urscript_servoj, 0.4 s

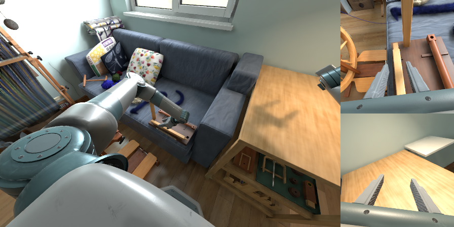R joints 73 32 -59 76 11 -74 -97, 933 -378 984, 82 -41 -39, -54 -78 -31, 70. L joints 74 33 -120 93 57 -93 -15, 544 381 565, 0 67 -74, 100 0 0, 46. Torso joints 578. Base. Head 32 49. Camera 123 41 1300, 56 35 -75, 52 -85 0
servoj([1.2822, 0.5561, -1.0288, 1.3210, 0.1921, -1.2917, -1.6933]) # right
rq_move(115) # right
servoj([1.2837, 0.5699, -2.0972, 1.6254, 1.0014, -1.6301, -0.2646]) # left
rq_move(164) # left
set_torso([0.578])
set_base([0.000, 0.000, 0.0000])
set_head([0.5504, 0.8494])

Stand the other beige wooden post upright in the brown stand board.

servoj([1.2301, 0.5515, -2.1195, 1.5409, 0.9625, -1.5621, -0.2788]) # left
set_base([0.000, 0.000, -0.0001])
set_head([0.5482, 0.8493])
